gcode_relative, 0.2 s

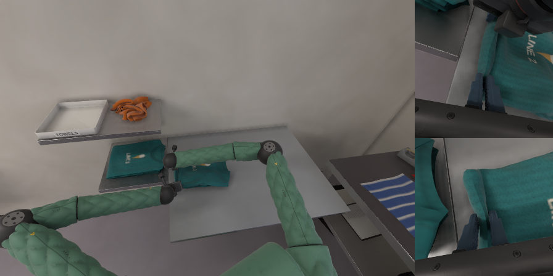R 837 225 23, 58 -4 -81, 5 -100 8, 19. L 683 224 28, 73 -16 -67, 5 -96 28, 6. Base. Camera 33 123 966, 73 -9 -67, -10 -99 2

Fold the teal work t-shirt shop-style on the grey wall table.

T1 G91 G1 X0.5 Y-1.6 Z-0.9 A0.0 B0.0 C0.0 S11.9
T2 G91 G1 X0.0 Y0.0 Z0.0 A0.0 B0.0 C0.0 S4.5
